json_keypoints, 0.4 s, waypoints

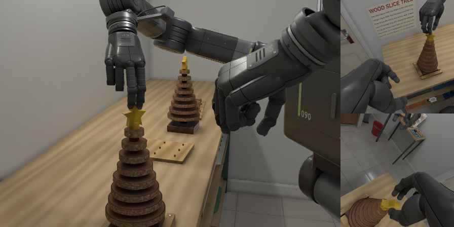R 479 -79 242, 0 0 -100, 10 100 0, 24, tips 15 27 124, 23 67 126, 6 67 125, -10 40 66, -21 39 59. L 389 223 272, -18 -36 -91, -89 45 0, 20, tips 15 -22 124, 15 -71 126, 7 -43 74, -10 -40 66, -22 -39 60. Base. Camera 637 672 432, -29 -92 -27, -95 30 1
{"right": {"points": [478.8, -79.3, 361.7, 476.6, -101.2, 241.7, 480.9, -57.0, 241.7], "thumb": [14.6, 27.3, 124.3], "index": [23.4, 66.8, 125.7], "middle": [5.9, 66.6, 124.9], "ring": [-9.8, 40.3, 65.9], "little": [-21.1, 39.5, 59.4]}, "left": {"points": [410.8, 266.8, 382.2, 371.1, 232.3, 272.5, 406.8, 214.4, 272.5], "thumb": [15.3, -22.3, 124.5], "index": [15.3, -71.2, 125.7], "middle": [6.6, -43.2, 74.2], "ring": [-9.9, -40.0, 66.0], "little": [-21.5, -39.0, 59.7]}, "base": [0.0, 0.0, 0.000]}

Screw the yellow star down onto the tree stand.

{"right": {"points": [479.5, -78.3, 360.9, 484.1, -99.5, 240.8, 474.9, -56.2, 240.9], "thumb": [14.7, 27.4, 124.3], "ring": [-9.9, 39.6, 65.2], "little": [-20.8, 39.5, 59.5]}, "left": {"points": [410.9, 267.7, 381.8, 371.2, 233.2, 272.2, 406.9, 215.4, 272.1]}, "base": [0.0, 0.1, 0.000]}
